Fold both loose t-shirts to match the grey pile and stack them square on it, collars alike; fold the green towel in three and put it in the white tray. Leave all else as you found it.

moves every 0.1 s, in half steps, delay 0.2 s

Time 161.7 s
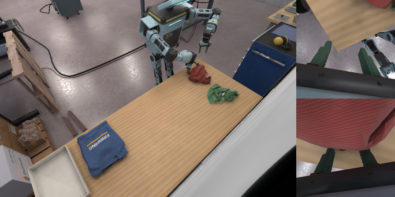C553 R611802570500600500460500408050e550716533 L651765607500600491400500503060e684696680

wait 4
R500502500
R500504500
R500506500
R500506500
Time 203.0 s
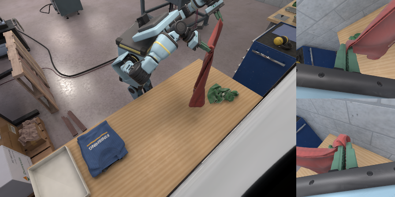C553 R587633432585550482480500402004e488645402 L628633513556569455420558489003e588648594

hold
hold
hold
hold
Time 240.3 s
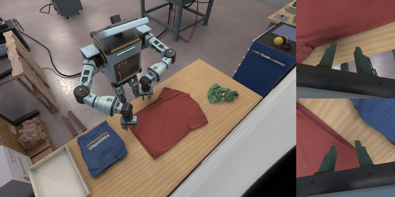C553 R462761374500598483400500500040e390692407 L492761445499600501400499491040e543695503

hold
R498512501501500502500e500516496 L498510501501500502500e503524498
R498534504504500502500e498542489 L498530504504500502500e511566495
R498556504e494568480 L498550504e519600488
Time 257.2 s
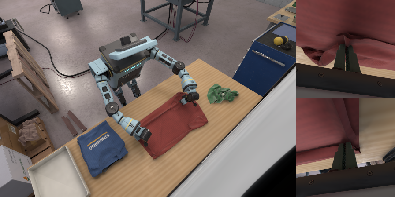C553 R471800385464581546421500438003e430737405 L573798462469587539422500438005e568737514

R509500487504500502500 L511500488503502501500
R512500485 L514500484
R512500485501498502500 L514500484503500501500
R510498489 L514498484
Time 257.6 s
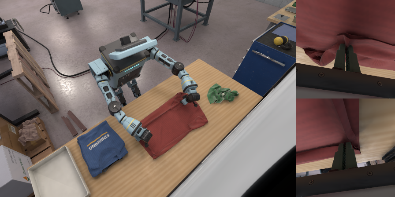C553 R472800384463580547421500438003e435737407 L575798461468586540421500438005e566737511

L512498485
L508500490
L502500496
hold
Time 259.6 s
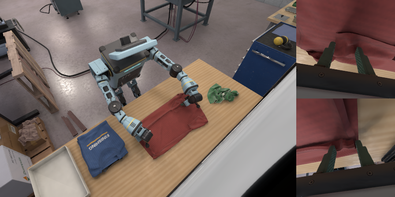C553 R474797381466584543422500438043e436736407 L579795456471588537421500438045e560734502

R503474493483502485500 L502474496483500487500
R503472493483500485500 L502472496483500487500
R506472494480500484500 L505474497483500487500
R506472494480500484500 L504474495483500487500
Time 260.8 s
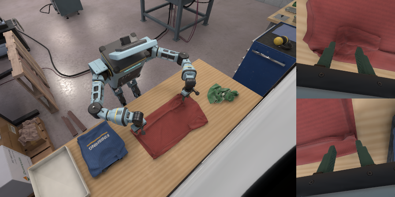C553 R478774378499600502421500438043e406726397 L579774454500600501422500438045e578724530

R503484501494500494500 L499484498495500496500
L502500499
hold
hold
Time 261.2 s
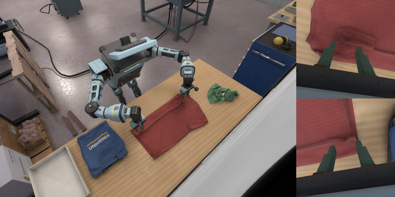C553 R479768378506600493421500438043e402723396 L579768454506600493422500438045e579722535

B505500500
B517499500
B533499501
B547499501
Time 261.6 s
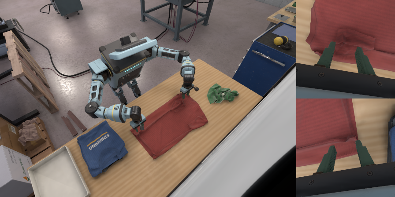C553 R480767378506600493421500438043e402723396 L579767453506600493422500438045e580722534

B555499501
B558498501
B554498501
B547498501
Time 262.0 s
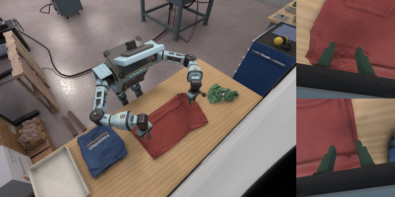C553 R493768361505600494422500438043e413723381 L592768437505600494422500438045e590722520

B535499501
B520500500
hold
hold
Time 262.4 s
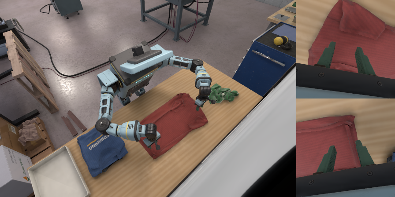C553 R504769345505600494422501438043e425723365 L603768421505600494422500437045e602722504

hold
hold
hold
hold
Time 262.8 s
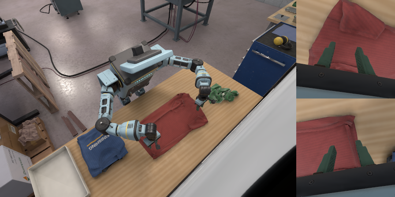C553 R504768346506600494422500438043e426723364 L603768422506600493422500438045e603722503

hold
hold
hold
R510530486505500504500 L518528484501500502500
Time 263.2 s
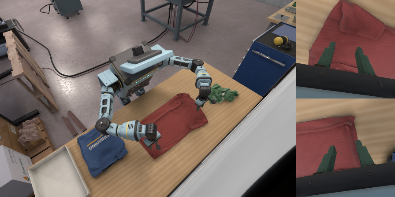C553 R504768346506600494422500438043e426723363 L603768422506600493422500438045e604722503

R520558471509500506500 L535556466504500502500
R525574465511500510500 L544570458505500504500
R525570465510500508500 L544566458
R525570468510500508500 L544566461503502501500
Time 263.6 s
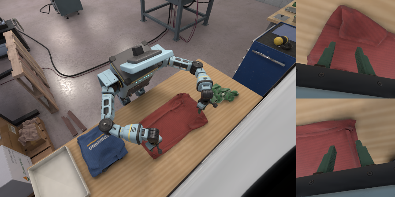C553 R507776342502600498422501438043e430726364 L608776417504600495422500437045e602724498

R521566470508500509500 L540564463504502502500
R515554479506500506500 L526552474
R505538490 L511538488
R501528497501500502500 L502528496
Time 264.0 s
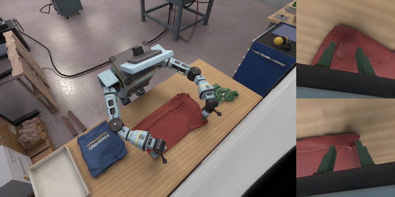C553 R511790335495600506422500438043e444731367 L617789409501600498422500438045e596730486

R503526501 L502524499
R503520501 L503518498
hold
hold
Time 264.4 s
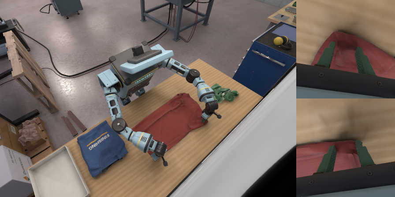C553 R512797334494600507422500438043e449734369 L618795408502600498422500438045e594733483

hold
hold
hold
R496506500 L502508499
R492512503 L502516499
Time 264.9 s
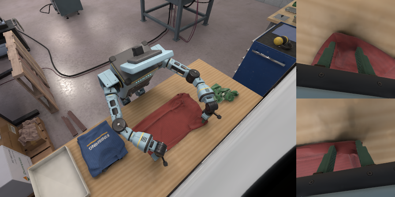C553 R512797334494600507422500438043e449734369 L618796408502600498422500438045e593734482

R490518504 L501522497
R492516503 L502520496
R496510500
R498504501
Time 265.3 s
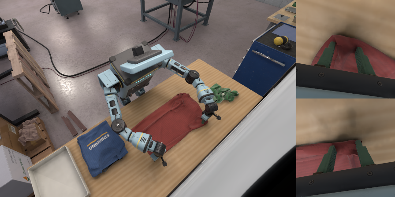C553 R510800335494600507422500438043e447735368 L618799407502600498421500438045e592735482

L500500500
hold
hold
R500502500 L500504500
R500506500 L500506500
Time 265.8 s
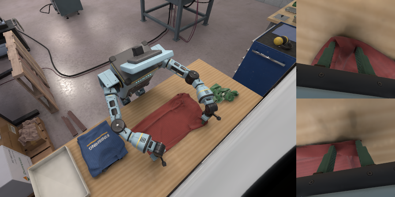C553 R510801335495600507422500438043e446736368 L618800407502600497422500438045e592736481

R500508500 L500508500
R500508500 L500508500
R500506500 L500508500
R500506500 L500508500
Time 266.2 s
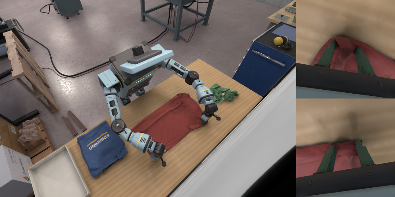C553 R510802335495600507422500438043e447736369 L618801407502600498422500438045e592736481

R500508500 L500508500
R500508500
L500508500
hold
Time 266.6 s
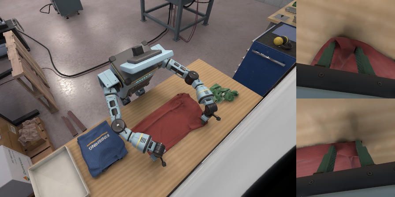C553 R510803335495600507422500438043e447737369 L618802407502600497422500438045e591736481

hold
R500506500500500500490 L500508500501500497490
R500506500500500500490 L500508500501500497490
R499506498500500500490 L503508501502500499490
R499508498500500500490 L504510502502500499490
R499508498499500503490 L504508502502500499490
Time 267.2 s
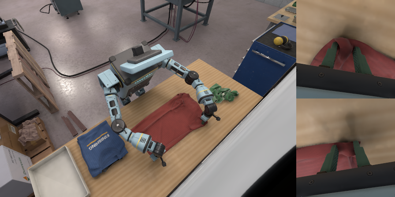C553 R510803335495600507422501438030e447737369 L618802407502600497421500438035e592737481

R497508499499500503490 L504508502502498499490
R496508498500500500490 L504510502502498499490
R496508498500500500492 L504508502502500499492
R499508498499500503494 L504508502502500499494
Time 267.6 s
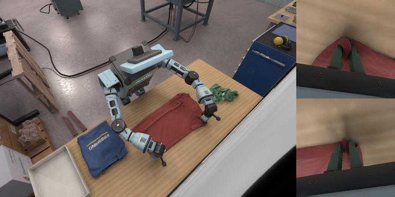C553 R510803335495600507422500438012e447737369 L618802407502600497422499438012e591737481

R499508498499500503500
hold
hold
hold
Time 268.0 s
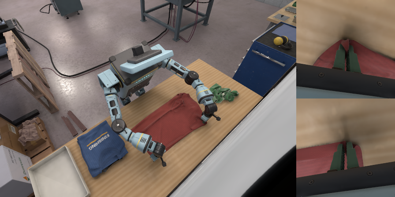C553 R510803335495600507422500438007e447737369 L618802407502600497422500438006e591737480

L502510503500500500490
hold
L504510502502500499500
hold
hold
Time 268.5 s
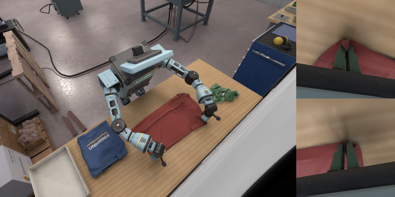C553 R510803335495600507422501438007e447737369 L618802407502600496422499438005e592737481

L503508501
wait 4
L502510503
hold
hold
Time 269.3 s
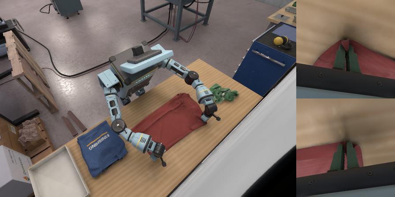C553 R510803335495600507422500438007e447737369 L618802407502600497422500438005e591737481

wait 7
R497510499 L504508502
hold
R497508499 L503510501
hold
hold
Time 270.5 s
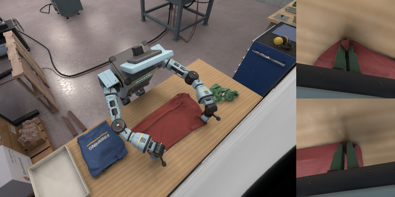C553 R510803335495600507422501438007e447737369 L618802407502600497422499438005e591737481

hold
L502508503
hold
hold
L503510501
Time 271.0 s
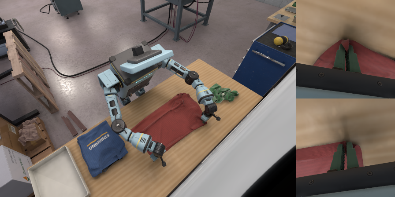C553 R510803335495600507422500438007e447737369 L618802407502600497422500438005e591737481

hold
hold
R499510498
L502508503
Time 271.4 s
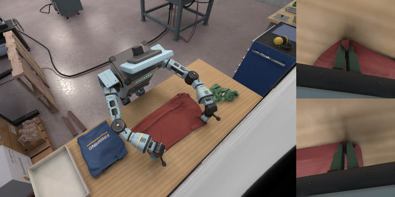C553 R510803335495600507422500438007e447737369 L618802407502600497422500438005e591737481

hold
hold
L503510501
R497508499
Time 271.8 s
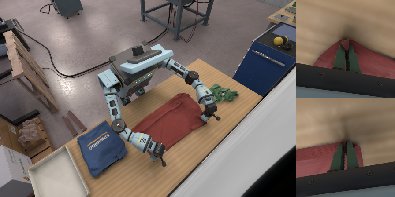C553 R510803335495600507422500438007e447737369 L618802407502600497422500438005e592737481

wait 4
L504508502
hold
hold
hold
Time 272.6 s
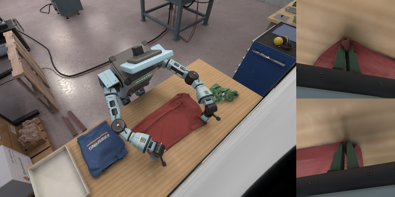C553 R510803335495600507422500438007e447737369 L618802407502600497422500438005e591737481

hold
L501510502
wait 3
R497506499498500501500 L502506503
R496502498497500499500 L502502503
R494500499 L500500504
R496496500497500499500 L500496504499500498500
R496494500 L500494504
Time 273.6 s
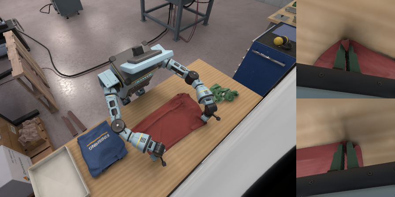C553 R510803335495600506422500438007e446737368 L618801407502600497422500438005e592737481

R496492500496500498500 L500492507499500498500
R495488503494502494500 L493482511498500497500
R492484510491502494500 L486472519494500494500
R489482512491500494500 L482468523493500493500
